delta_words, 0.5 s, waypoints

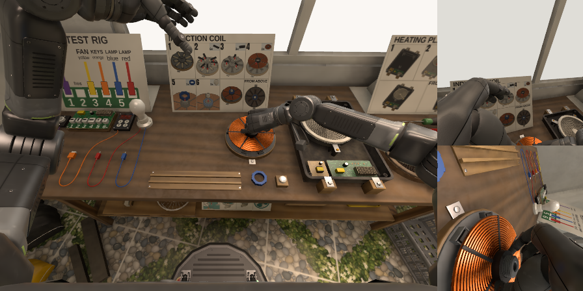R 123 531 460, -10 85 52, -98 0 -19, 29, tips 15 16 124, 15 76 126, 7 45 63, -10 43 56, -22 42 51. L -60 165 408, 73 68 9, -1 14 -99, 96, tips 15 12 123, 21 -106 124, 4 -106 125, -13 -107 122, -28 -104 102. Base. Head 0 52. Camera 586, 0 81 59, 100 0 0

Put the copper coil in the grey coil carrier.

R near 1 open 14t500490500i500511500m500499506r500497505l500499503 L right 0 tipaway 0 B500500500
